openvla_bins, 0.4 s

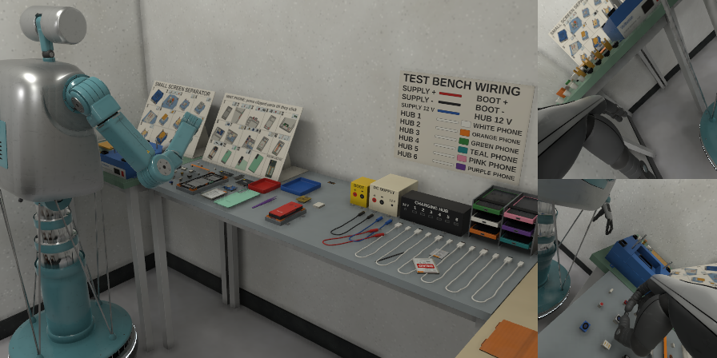R -366 -37 2079, 1 94 35, -74 -23 63, 2, tips 18 33 107, 19 58 108, 7 44 65. L -930 63 2175, 1 93 36, -67 27 -70, 96, tips 15 12 123, 21 -106 124, 4 -106 125. Base. Camera 1543, -1 -93 -36

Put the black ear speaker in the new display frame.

212 130 120 128 128 128 1 128 128 128 128 128 128 128 128 128 128 128 128 128 128 128 255 128 128 128 128 128 128 128 128 128 128 128 128
